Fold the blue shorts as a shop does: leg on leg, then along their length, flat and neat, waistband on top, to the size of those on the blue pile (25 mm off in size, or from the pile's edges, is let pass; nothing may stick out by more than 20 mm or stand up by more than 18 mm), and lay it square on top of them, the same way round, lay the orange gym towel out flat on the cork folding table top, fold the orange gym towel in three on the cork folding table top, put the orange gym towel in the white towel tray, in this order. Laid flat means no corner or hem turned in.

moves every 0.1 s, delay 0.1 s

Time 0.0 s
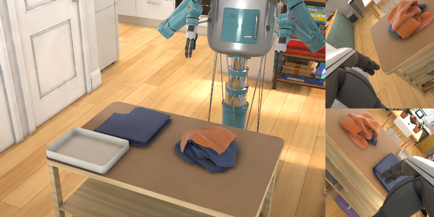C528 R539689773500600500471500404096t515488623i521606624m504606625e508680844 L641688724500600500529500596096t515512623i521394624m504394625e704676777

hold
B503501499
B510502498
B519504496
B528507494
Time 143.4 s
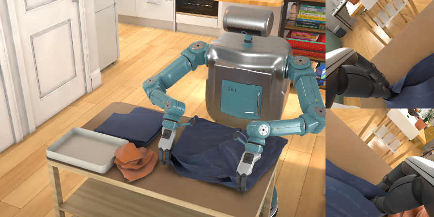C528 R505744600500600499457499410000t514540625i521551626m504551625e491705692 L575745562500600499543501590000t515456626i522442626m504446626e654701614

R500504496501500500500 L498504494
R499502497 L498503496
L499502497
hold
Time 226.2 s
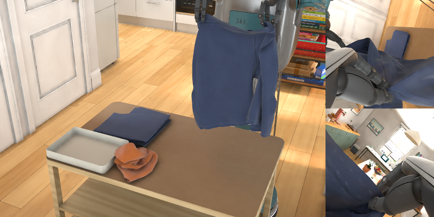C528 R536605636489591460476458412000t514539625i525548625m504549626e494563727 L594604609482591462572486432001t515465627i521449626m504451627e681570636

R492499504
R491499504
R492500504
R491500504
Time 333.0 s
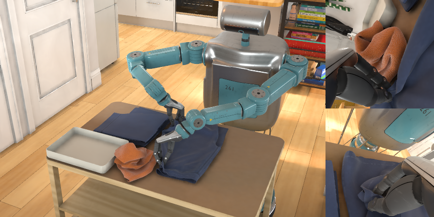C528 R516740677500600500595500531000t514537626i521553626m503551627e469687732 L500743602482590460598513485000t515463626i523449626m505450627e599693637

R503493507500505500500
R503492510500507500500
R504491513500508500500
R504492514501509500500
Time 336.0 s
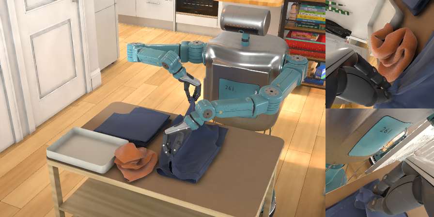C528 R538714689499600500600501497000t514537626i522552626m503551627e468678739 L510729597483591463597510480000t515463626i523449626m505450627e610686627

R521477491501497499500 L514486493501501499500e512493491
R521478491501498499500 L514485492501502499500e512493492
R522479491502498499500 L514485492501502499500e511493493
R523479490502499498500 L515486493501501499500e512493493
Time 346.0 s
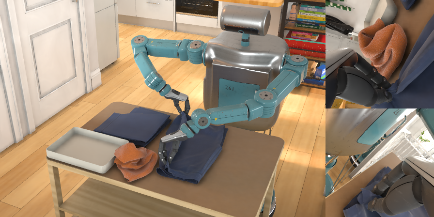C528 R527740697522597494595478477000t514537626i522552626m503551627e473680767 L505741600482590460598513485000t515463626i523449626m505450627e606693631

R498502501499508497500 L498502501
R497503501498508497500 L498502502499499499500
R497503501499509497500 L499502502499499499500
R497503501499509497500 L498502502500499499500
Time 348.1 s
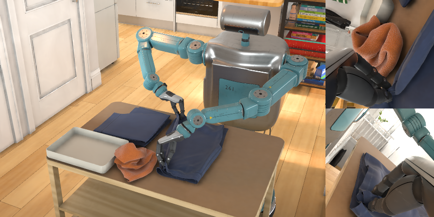C528 R523744697530593477574463444000t513536626i522552626m503552628e479673780 L503745602487590458599509491000t515463626i523449626m505449627e601693635

Rt502491498i500516500m501513498 Lt500508498i499485500m500487498
Rt501488499i500515499m501515499 Lt501511499i499482500m500486499
Rm500510499 Lt500511500i499489499m500490499
Ri500503500m500504500 Lt500505500i500497499m500496500
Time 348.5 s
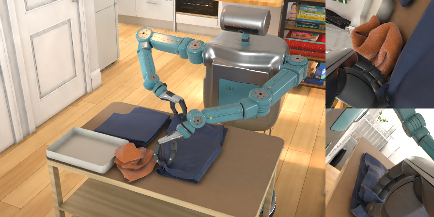C528 R523744697530593478574463444025t515527624i521567625m504567625e479673780 L503745601487590458599509491024t515472624i521432626m504434625e602693635

Rt500499500 Lt500501500
Li500501500
hold
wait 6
R497498501e502501504 L498498501
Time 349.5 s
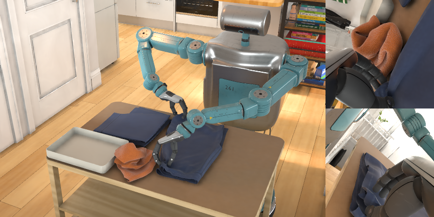C528 R523744697530593478574463444027t515526624i521568626m504568626e479673780 L503745602487590458599509491025t515473624i521433625m504433625e602693635

R494496502501500501500e503500505 L496497502500501501500
R491493503501500502500e504497505 L495494504500501502500
R490490503502499503500e504495506 L496492504501501503500
R491484502503496504500e503497504 L497486505
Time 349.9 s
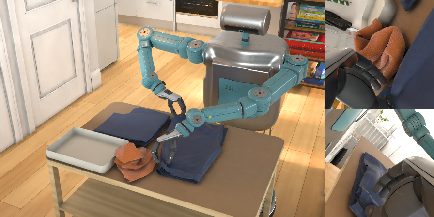C528 R520742698528594479575465444027t515526624i521568626m504568626e481673782 L501743603485590458599511490025t515473624i521433625m504433625e601693636

R492479501504493505500 L500482505502501502500
R493477499504490507500 L501479505503500501500e507488491
R494476498504489507500 L503479505504498501500e506486491
R494477496504487507500 L506480505505495501500
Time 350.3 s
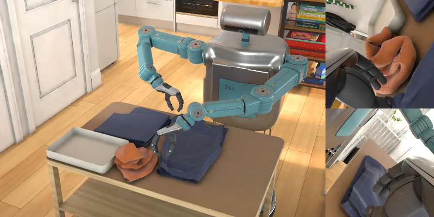C528 R516732699521597488585476453026t515526624i521568626m504568626e480672781 L501734605483591462598514490025t515473624i521433625m504434625e603688632

R494478494503486507500 L510481505507493500500
R494480492502486506500 L514482504507491500500
R494482491501487506500 L517484503507491500500
R495485490501488506500 L520486502506492500500
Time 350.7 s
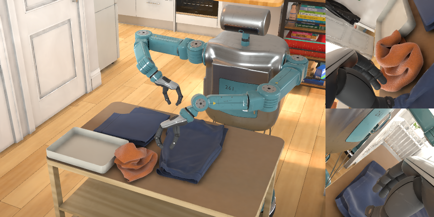C528 R514724697514599494593485468026t515526624i521568626m504568626e477674775 L506727607486594468599515502025t515473624i521433625m504434625e607685629

R495486489502488505500 L521488501506493500500
R495488488502489505500 L522490501505493500500
R495490488501490505500 L523491500505494500500
R496491488501491504500 L524492500505494500500
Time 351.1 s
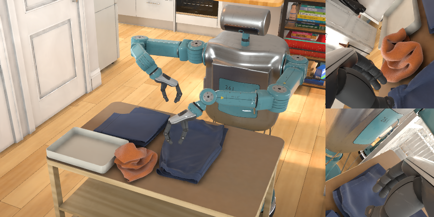C528 R511718692507600497598493484026t515526624i521568626m504568626e472677764 L515722608489596474598515514025t515473624i521433625m504434625e616683623

R496492488501491504500 L523493500505495500500
R497494489501492504500 L520495500504495500500e518495492
R498496492501494503500 L517497499503496499500
R498497494501496502500 L513498500502497499500
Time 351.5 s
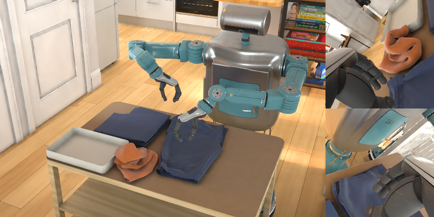C528 R510715687502600499600498496026t515526624i521568626m504568626e469679753 L524720608490597479596515522025t515473624i521433625m504434625e624682619

R498499495500497501500 L509499500502498500500
L505499500
R500500499
hold
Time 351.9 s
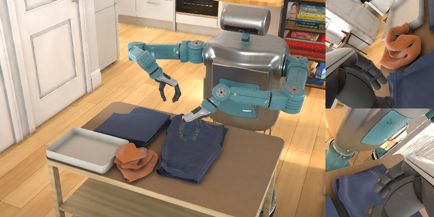C528 R509715686500600500600500500026t515526624i521568626m504568626e469680749 L528719608491598481596514525025t515473624i521433625m504434625e628681618

hold
R500500498500498500500t500497501i500503500m500503500 L502500502501498499500t500503500i500497500m500497500
R501500495500495500500t500492501i500508500m500508500 L506500504502496499500t500509500i500491500m500491500
R501501491500492500500t500487500i500513500m500513500 L509501507502494500500t500514500i500486500m500486500
R501501488500489500500t500483500i500516500m500516500 L512501508503492500500t500517500i500484500m500483500
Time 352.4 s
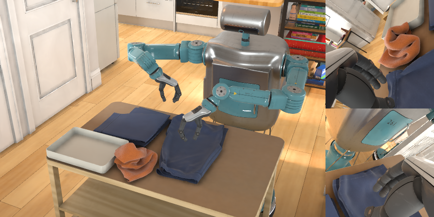C528 R509715685500600500600500503033t515523625i521571626m504571626e468680747 L529719609492598482595513527032t515476624i521430625m504430625e628681617

R501502485500486500500t500486500i500513500m500513500 L515502511504490499500t500514500i500487500m500487500
R502504483500484501500 L517502514505489499500m500492500
R502506482500484501500 L518503515505488499500
R502506483500483500500 L518504515505487499500
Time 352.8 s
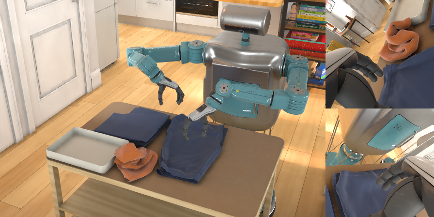C528 R510716678500600500597500525067t515506625i521588626m504588626e469683732 L536720615495599487590510543067t515494624i521412626m504412625e632682616

R502507484500483500500 L517505514505487499500
R502508485500483500500 L516505514505487498500e503499499
R502509485500483501500 L516506514505488498500e502499499
R502509486500483501500e508501474 L516506515505488499500
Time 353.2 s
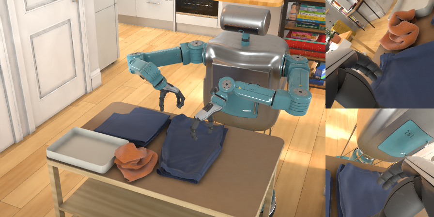C528 R510719672500600500589500546068t515505625i521588626m504588626e471685722 L543722620498600493581506558068t515495624i521412626m504412625e634682616

R503510487500483500500e507497478 L515507514505487499500
R503510488500483500500e507494479 L514508514504487499500
R503514489500483500500e508495480 L514511515502487499500
R503517489499483500500e508495481 L514514516500487500500
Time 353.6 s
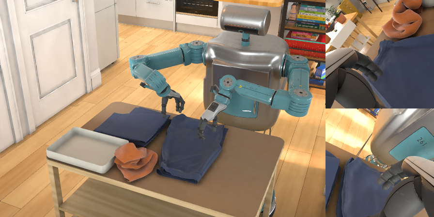C528 R511723666500600501574499567068t515505625i521588626m504588626e474684712 L549725626500600499569501573068t515495624i521412626m504412625e634684616

R503519490499483501500e509496481 L513516516500487500500
R503521491500484501500e509497482 L512519515500487499500
R503520492500486500500e509496483 L510518513500488499500
R503518494500488500500e507496487 L508516511500490500500
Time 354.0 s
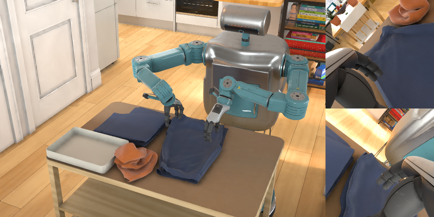C528 R513731662500600500556500583068t515505625i521588626m504588626e478683704 L555731633500600500553500585068t515495624i521412626m504412625e632688617

R502514495499491500500e505496492 L506512508500493500500
R501510497499494500500e504497494 L505508505500495500500
R501505499500497500500 L503504503
hold
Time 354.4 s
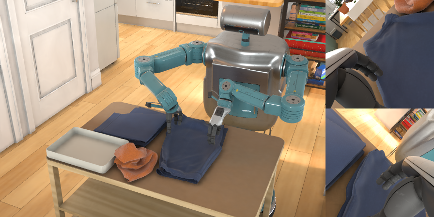C528 R513737660500600500543500590068t515505625i521588626m504588626e480681699 L558737637500600500543501590068t515495624i521412626m504412625e630692618

hold
L499500500
hold
R500502500 L500502500
R499504500 L500504500
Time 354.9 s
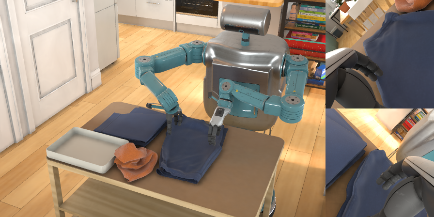C528 R514737660500600500543500590068t515505625i521588626m504588626e480681699 L558737637500600500543500590068t515495624i521412626m504412625e630692618

R499506500 L500506500
R499508500 L499508500
R500510500 L500511500
R500512501 L500513500
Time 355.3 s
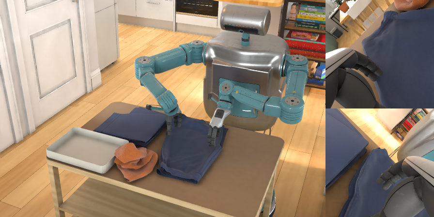C528 R513740660500600500543500590068t515505625i521588626m504588626e480683699 L558740637500600500543501590068t515495624i521412626m504412625e630693619

R499513501 L500513500
R499512500 L499512501
R499510500 L499511501
R499509500 L500509500
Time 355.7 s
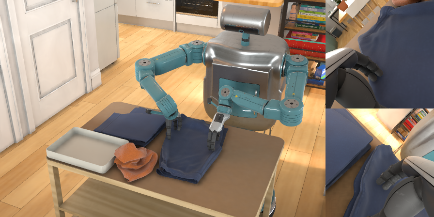C528 R513745660500600500543500590068t515505625i521588626m504588626e481685699 L558745637500600500543500590068t515495624i521412626m504412625e630696619

R499507500 L500507500
R500505500t500499500m500499500 L500505500
Rt501505500i500497500m500498500
Rt501510500i499494500m500496500 L500502500
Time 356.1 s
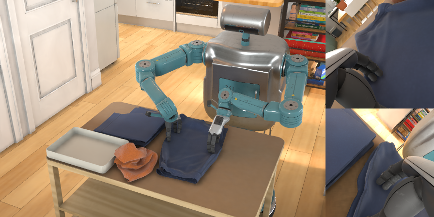C528 R513748660500600500543500590068t515504625i521588626m504588625e481687699 L558748637499600499543501590068t515495624i521412626m504412625e630698620

Rt501513500i499493500m500495500
Ri500493500m500495500
Rt500506499m500495499
Rm500495499
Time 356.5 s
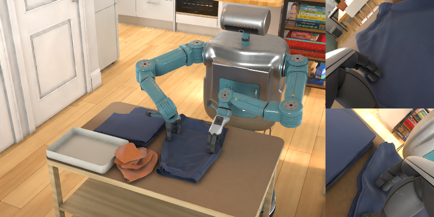C528 R513748660500600500543500590054t515513625i521582626m504584625e481687699 L558748637499600499543501590068t515495624i521412626m504412625e630698620

Ri500497500m500495500 Li500499500
Rt500501500 Lt501499500
Rt500505500i500494499m500496500 Lt500494500i500504500m500505500
R500503500t501512499i500490499m500494500 L500503500
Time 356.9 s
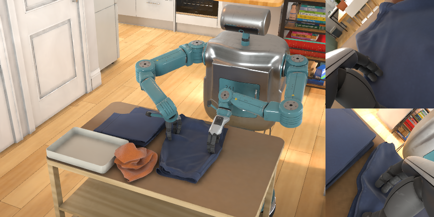C528 R513748660500600500543500590051t515514624i521580626m504580625e481687699 L558748637499600499543501590068t515495624i521412626m504412625e630698620

R500504500t501518497i500487498m500492499 Li500504500m500505500
Rt501518497i500488498m500492499 L500503500t500495500i500505500m500505500
Rt501515497i500490498m500491499 Lt500495500i500505500m500505500
Rt501510498i500492499m500492499 Lt500495500i500505500m500505500
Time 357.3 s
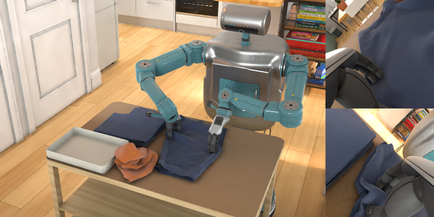C528 R513748660500600500543500590025t516530622i521568624m504572624e481687699 L557748637499600499543501590059t515491624i521417625m504417625e630698620

Rt501508498i499493499m500493499 Lt500495500i500505500m500505500
Rt501508498i499494499m500494499 Li500505500m500505500
Rt501508498i500494499m500495500 Lt500495500i500505500m500505500
Rt501508498i500495499m500496500 Li500505500m500505500
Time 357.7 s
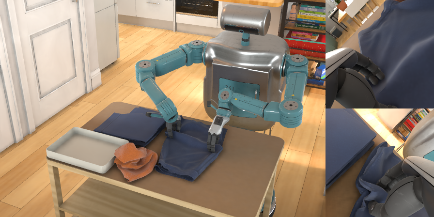C528 R513748660500600500543500590012t516535621i520561623m504564623e481687699 L557748637499600499543501590052t515488624i521421626m504421625e630698620

Rt501508498i500494499m500496500 Lt501495500i500505500m500505500
Rt501509498i500494499m500496500 Lt501495500i500506500m500505500
Ri500494499m500496500 Li500506500m500505500
Rt501510497i500493498m500496499 Lt500495500i500506500m500505500
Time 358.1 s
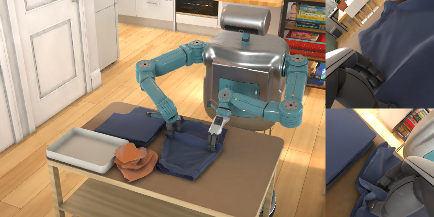C528 R513748660500600500543500590007t516537622i521559624m504560624e481687699 L557748637499600499543501590044t515485624i521427626m504426625e630698620

Rt501510497m500496499 Lt500495500i500506500m500505500
Rt501510497i499493498 Lt500495500i500507500m500505500
Lt500495500i500507500m500505500
Rt501511497m501496499 Lt500494500i500508499m500505500
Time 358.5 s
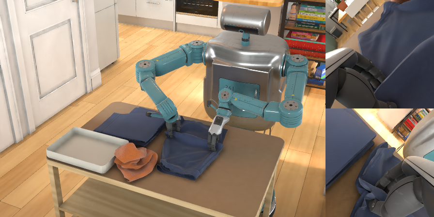C528 R513748660500600500543500590006t515537622i521558624m504559624e481687699 L557748637499600499543501590036t515482625i521432626m504431625e630698620

Ri500493498 Lt500494500i500508499m500505500
Ri500492498 Lt500494500i500508499m500505500
Rt502512496m500496499 Lt500493500i500506500m500506500
Ri500492497m500495499 Lt500493500i500506500m500506500
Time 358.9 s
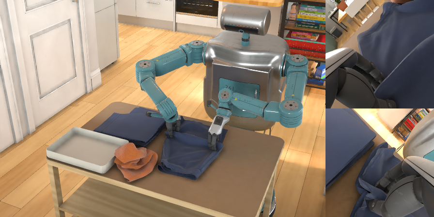C528 R513748660500600500543500590005t515537623i521557624m505558624e481687699 L557748637499600499543501590026t515479625i521439626m504436626e630698620

Ri500492497 Lt500492500i500507500m500506500
Rt501513496 Lt501492499i500508499m500506499
Ri499492497 Lt501491499i500509499m500506499
Ri499491497m500495498 Lt501491499i499508498m500506499
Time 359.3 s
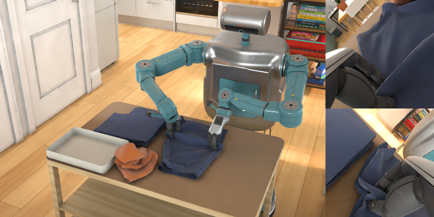C528 R513748660500600500543500590005t516537623i521557624m505557624e481687699 L557748637499600499543501590015t515473625i522445626m504442626e630698620

Lt500497499i499503499m500505500
Lm500506500
Rt502514495 Lm500506499
Lm500507499
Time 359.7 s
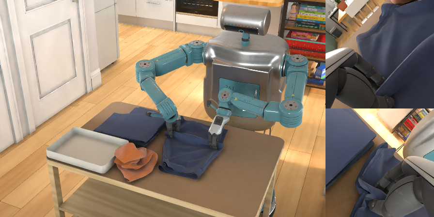C528 R513748660500600500543500590005t515537623i521557624m504557624e481687699 L557748637499600499543501590011t514473625i521447626m504447626e630698620

Lt501492499i500504499m500502499
Lt502485497i499509497m501503498
Lt502478494i499513495m501506496
Lt502477493i499514494m501507496
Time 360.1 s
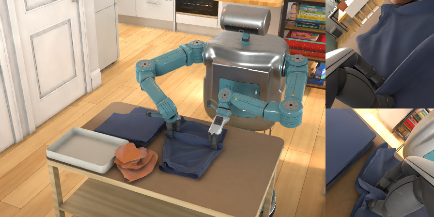C528 R513748660500600500543500590005t515537623i521557624m504557624e481687699 L557748637499600499543501590008t515471625i521449626m504449626e630698620

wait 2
Li496511495m500507497
hold
R499501500 L500502500
R499499500 L500500500i496512495
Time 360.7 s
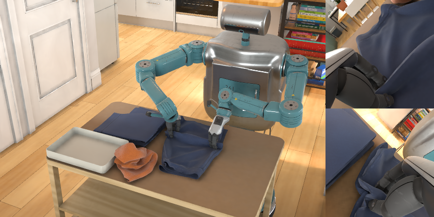C528 R513748660500600500543500590005t515537623i521557624m504557624e481687699 L557748637499600500543501590005t515470625i523451625m505449625e630698620

R500496500 L501497500
R500493500 L501494500
R500490500 L501491500t502479493i498513494m500508496
R500489500 L500489500e498491498
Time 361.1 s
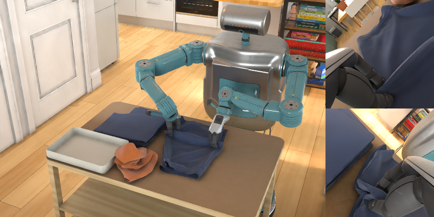C528 R513746660500600500543500590004t515538623i521557624m504557624e481686699 L558746637500600500543500590005t515469624i521450625m504450625e630698620

R500489500m500494498e499491500 L500488500
R499488500 L500488500m501507497
R500488500 L501487500
R500488500i500490497 L500487500
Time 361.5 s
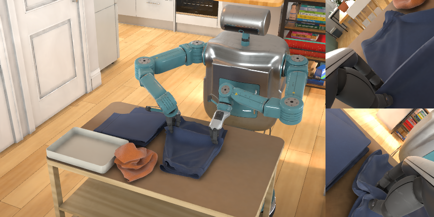C528 R513740660500600500543500590004t515538623i521557624m504557625e480683700 L558740637499600500543501590004t514469624i517451625m504450626e630694619

R500488500 L500488500
R500488500e499489500 L500488500
R500488500t501515495e500486499 L500488500e498489498
R499488500m500494498e500488500 L501488500e498485498
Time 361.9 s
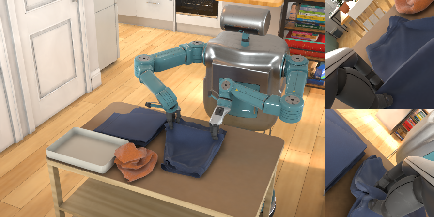C528 R513735660500600500543500590004t516538623i522556625m504557625e480678700 L558735637500600500543500590004t514469624i517451625m505450626e629690618

R499490500e500492500 L501489500e499485498
R500492500i499490496 L500492500e499488499
R500494500t502516494m501493497 L500494499e499492500
R500495500 L500496500e499496500
